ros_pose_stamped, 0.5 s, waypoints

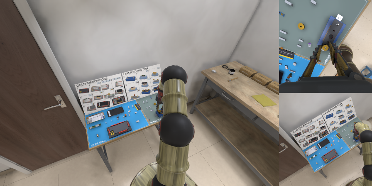R 469 -482 67, 0 -1 -100, -98 -21 0, 31. Camera 40 130 992, 54 -47 -70, -65 -76 0
pose: {position: {x: 0.4690, y: -0.4820, z: 0.0672}, orientation: {x: 0.779, y: -0.627, z: 0.003, w: 0.003}}
gripper: {position: 0.0314}

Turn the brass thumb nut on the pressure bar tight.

pose: {position: {x: 0.4700, y: -0.4815, z: 0.0675}, orientation: {x: 0.867, y: -0.499, z: 0.003, w: 0.004}}
gripper: {position: 0.0121}
